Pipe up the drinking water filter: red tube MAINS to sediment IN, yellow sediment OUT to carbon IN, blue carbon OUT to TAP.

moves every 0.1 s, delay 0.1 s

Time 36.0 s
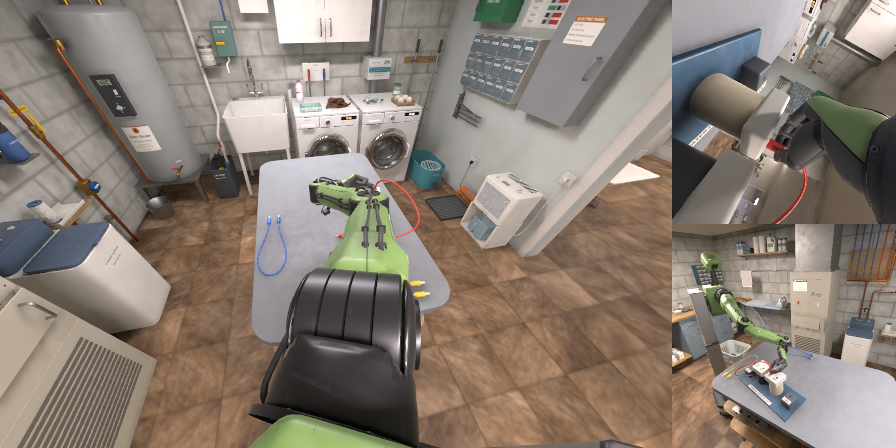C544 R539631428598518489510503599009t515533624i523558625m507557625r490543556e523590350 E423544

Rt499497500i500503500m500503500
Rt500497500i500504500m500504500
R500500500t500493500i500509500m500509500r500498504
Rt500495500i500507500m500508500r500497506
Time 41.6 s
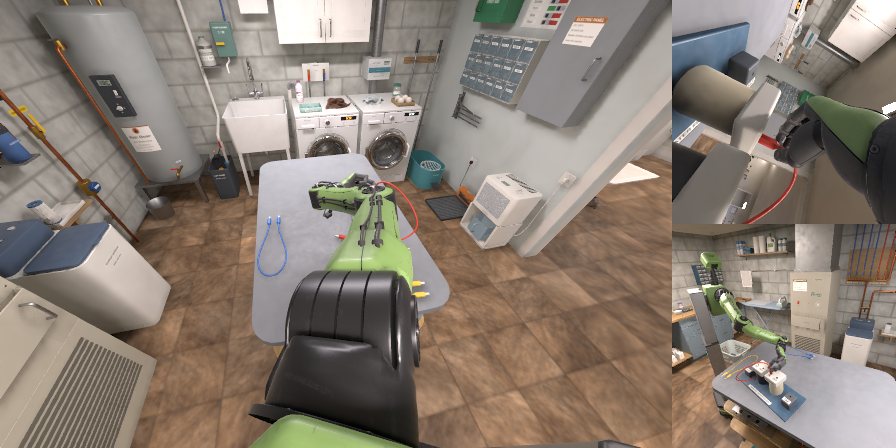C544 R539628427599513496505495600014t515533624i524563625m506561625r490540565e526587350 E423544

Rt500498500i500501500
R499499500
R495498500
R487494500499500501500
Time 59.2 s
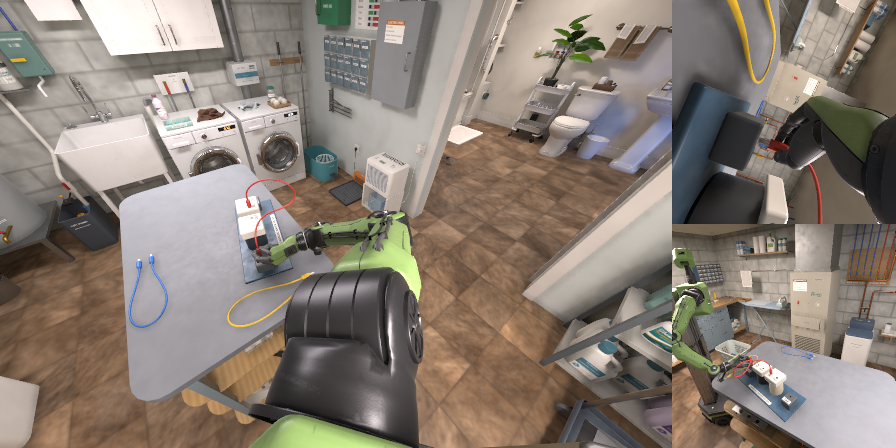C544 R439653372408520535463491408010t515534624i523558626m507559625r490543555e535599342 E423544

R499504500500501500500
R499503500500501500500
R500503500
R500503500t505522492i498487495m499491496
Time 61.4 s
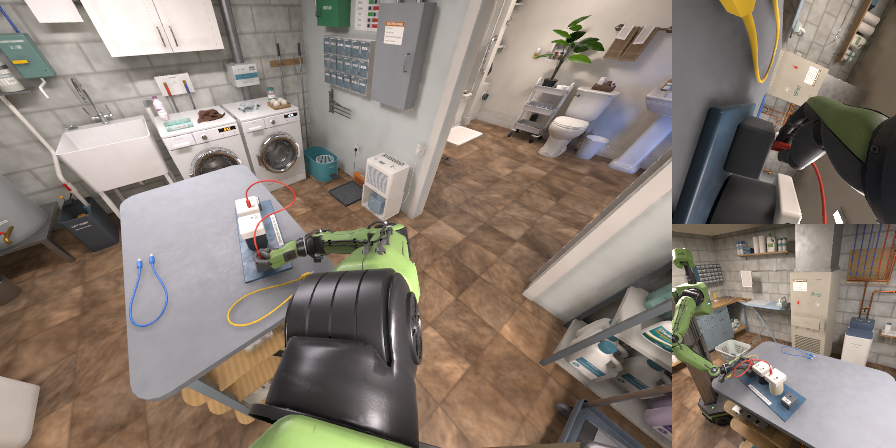C544 R438657373411521541456485412008t509536623i522558626m508561626r490543555e534605340 E423544

R500496501
R500497500501499500500
R500497499
hold
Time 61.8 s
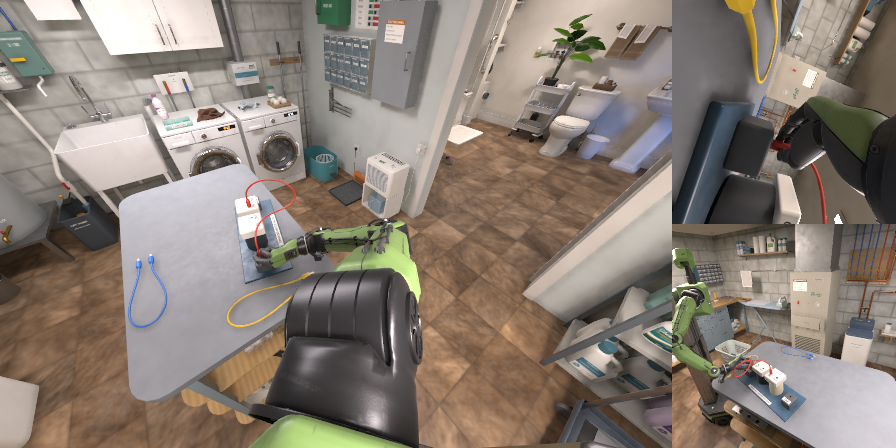C544 R439656372410521539458485410008t511536623i523559626m507561626r490543555e535603339 E423544

hold
Rt506532485i498481492m499483491
Rt502512497i499493498m499494498
Rt500499500i499501500m499501500
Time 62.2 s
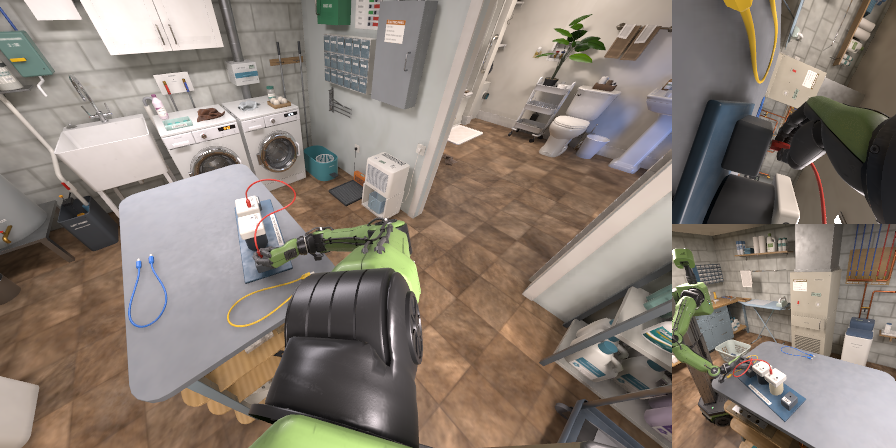C544 R439656372410521538458486410008t512536624i525558626m508561626r490543555e535603339 E423544

Rt499498500i498503500m499502500
Rt500498499i499503499m500503499
Rt500497499i499504499m500504499
Rt502492500i500508500m500507500r500498504
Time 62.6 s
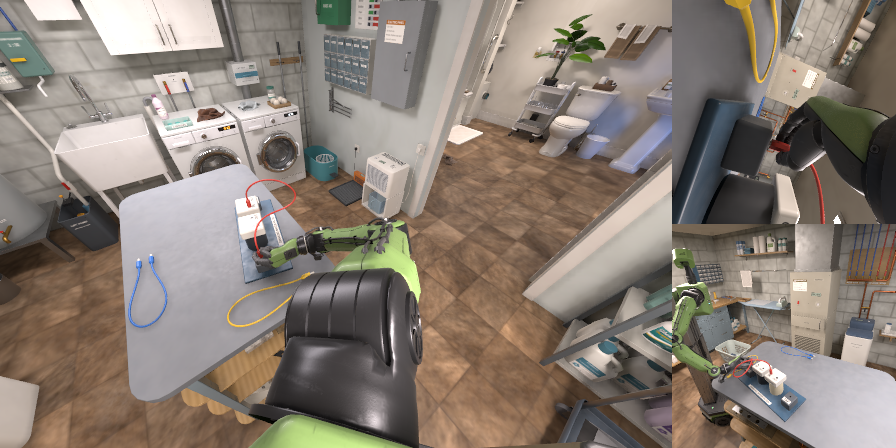C544 R439656373410521538458486410015t511532624i522562626m507564626r490543555e535603339 E423544

Ri501506500m499504500r500497506
Rt503496501r500498508
hold
R500499499500500500500r500500504
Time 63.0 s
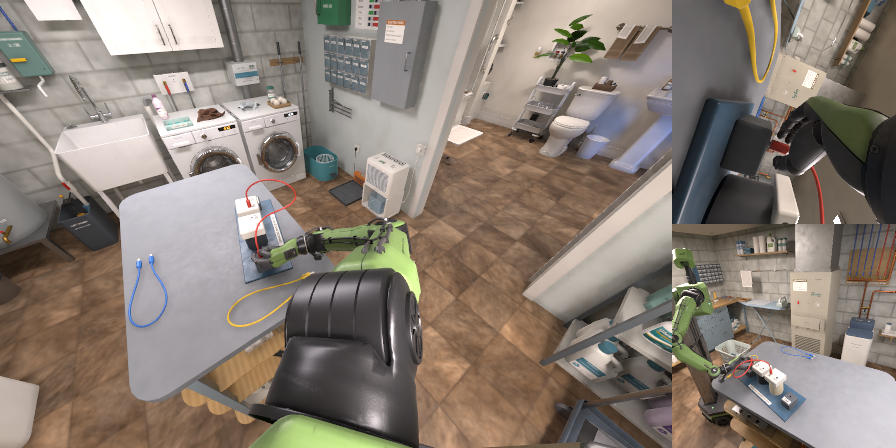C544 R439656373410521538458486410028t514525624i523568625m506568626r490540563e535603339 E423544

R501496500502498502500
R502492501504497504500
R502490500507496503500r500500501
R501490499509495502500
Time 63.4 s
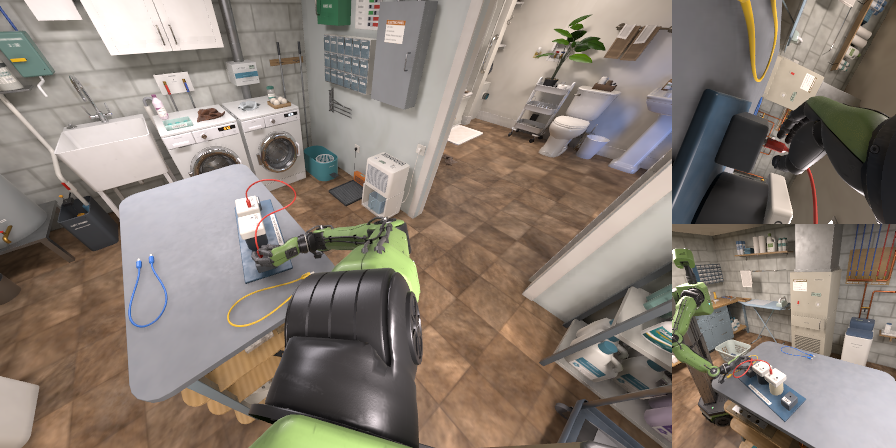C544 R439654373408516536462488408027t515526624i523568625m506568626r490540565e534603340 E423544

R501494499507497501500
R500498500
hold
hold
R500500499500500500500t500504500i500496500m500495500
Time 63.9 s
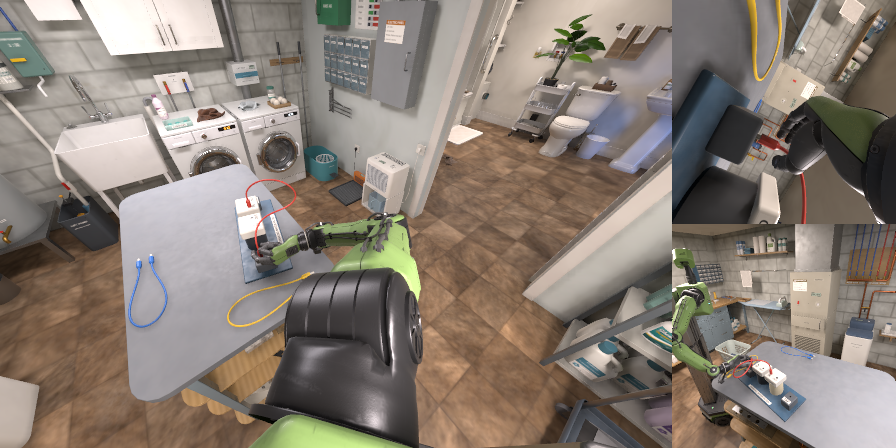C544 R439651373407512534465495406027t515526624i523568625m506568626r490540566e535600341 E423544

Rt500505500i500495500m500494499
Rt500505500i500495500m500494499
Rt500504500i500495500m500494500
Rt500504500i500495500
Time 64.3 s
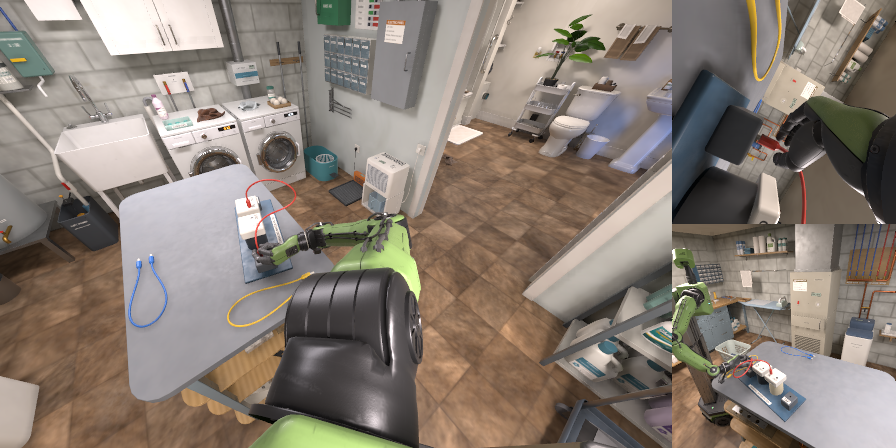C544 R439651372407512534465495406017t515531624i523563626m506562625r490540566e535600341 E423544

Rt500504500i500494500m500495500
Rt500504500i500494500m500494500
Rt500505500m500495500
Rt500500499i500500499m500495500
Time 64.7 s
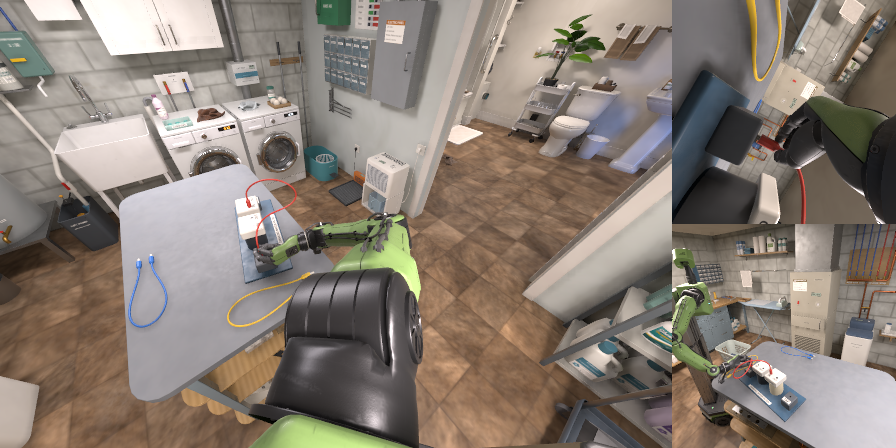C544 R439651372407512534465495406007t515534625i524558626m506555626r490540566e535600341 E423544

Ri500500499m500494500
Rt500500499
Rt500502500i500499500m500499499
Rt502518495i498491497m499493495r500500498
